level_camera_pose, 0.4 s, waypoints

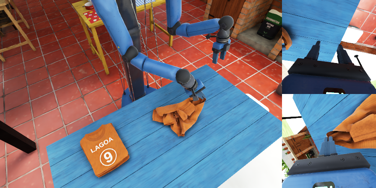R 302 765 564, 61 79 3, -77 60 -21, 3. L 439 693 790, 9 98 -15, 84 0 54, 56. Base. Camera 1676, -6 79 61, 100 7 0
R576691391561579503423560479003 L610673448509598485584500554056 B500500500

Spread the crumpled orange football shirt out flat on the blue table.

R585700395559580503422558479000
